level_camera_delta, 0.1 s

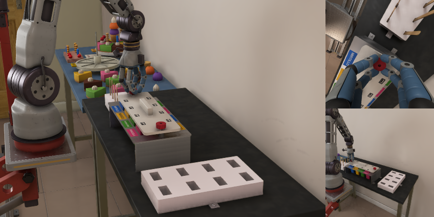R -114 555 1704, 0 100 0, 63 0 78, 4, tips 19 -10 146, 18 10 146, -18 10 147, -18 -10 146. Camera 698, 0 35 94, 100 1 0

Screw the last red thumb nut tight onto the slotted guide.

R500502500501556500498t499501500i500500500m500498500r500502499
